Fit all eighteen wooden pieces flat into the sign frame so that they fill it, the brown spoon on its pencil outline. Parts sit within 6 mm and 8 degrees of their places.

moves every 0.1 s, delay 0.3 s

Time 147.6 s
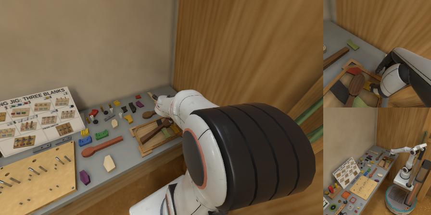C541 R525649396492598516584498554023t521535677i521597678m509561605r486557594l469556584e519533278

R507499566496506497500
R507500565497506496500
R507502562497505496500
R507506557498505497500
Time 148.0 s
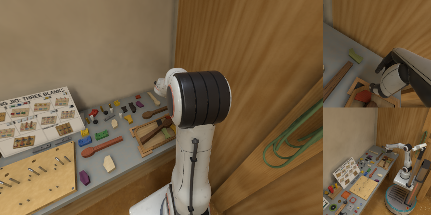C541 R528648423496600508588499547022t521536677i522597678m509561605r486557594l469556584e515539307

R506510554498505498500
R505515543499503498500
R503519526500502498500
R502515512
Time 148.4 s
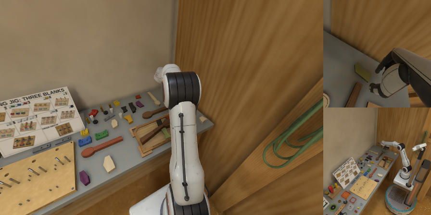C541 R531651448501600502592499539022t521536677i522597678m509561605r486557594l469556584e513554332

hold
hold
hold
R500500499
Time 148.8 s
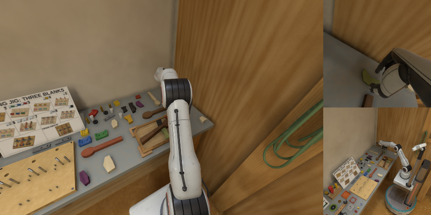C541 R532657456502600501593498538022t521536677i522597678m509561605r486557594l469556584e512562340

hold
R500500499
R500505499500500501500
R500511499
